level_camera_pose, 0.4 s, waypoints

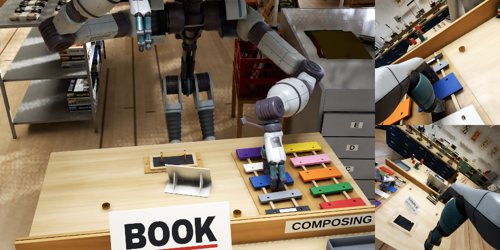R -160 525 1510, 0 100 0, 16 0 -99, 119, tips 21 -14 152, 30 130 154, 6 130 155. L 286 990 1315, -1 100 0, -21 0 98, 60, tips 22 -18 153, 30 -99 155, 6 -97 155. Base. Camera 1022, -1 50 86, 100 2 0
R460631627500600500516500401119t500500500i500500500m500500500 L571748579499600500479500598060t500500500i500500500m500500500 B500500500

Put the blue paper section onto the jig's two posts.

L571747579499600500479500598043t500494499i500506499m500504499
